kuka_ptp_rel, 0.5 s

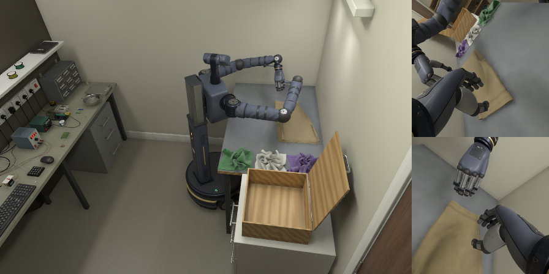R joints 89 47 -74 90 95 -69 -8, 596 -179 184, 0 0 -100, 64 77 0, 40, tips 15 19 124, 21 75 126, 4 75 125, -13 76 122, -28 77 109. L joints 87 14 -72 58 113 -87 -83, 592 -6 158, 17 -12 -98, 57 82 0, 39, tips 15 -21 124, 21 -75 125, 4 -76 125, -13 -77 122, -27 -79 109. Torso joints 591. Base. Camera -700 -1684 1517, 27 70 -67, 91 -41 -7

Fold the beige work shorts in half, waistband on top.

R: PTP_REL {A1 -2.43, A2 -8.48, A3 -0.87, A4 -10.77, A5 -1.75, A6 2.49, A7 -4.32}
R: GRIP(43.1)
L: PTP_REL {A1 -2.31, A2 -0.12, A3 -0.25, A4 0.02, A5 -1.35, A6 1.47, A7 -1.23}
L: GRIP(43.4)
L: SET_thumb({thumb_x 0.0, thumb_y 1.4, thumb_z 0.0})
L: SET_little({little_x 0.1, little_y 1.1, little_z 0.1})
